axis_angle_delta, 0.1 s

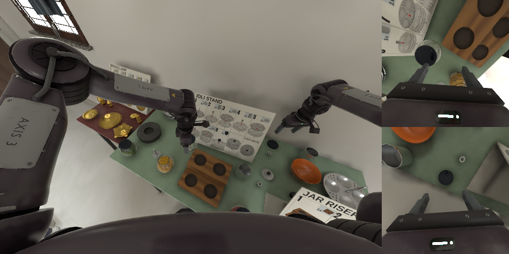R 521 -545 921, 9 -1 -100, -1 100 -1, 84. L 467 -1 927, 0 0 -100, -100 5 0, 84. Base. Head -3 52. Camera 132 -7 1485, 62 -3 -79, -5 -100 0

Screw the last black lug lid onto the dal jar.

right position: 0.1 0.0 -5.0; rotation: 0.14 0.03 -0.99 3.4
left position: 0.0 0.0 0.0
base: 0.0 0.0 0.0
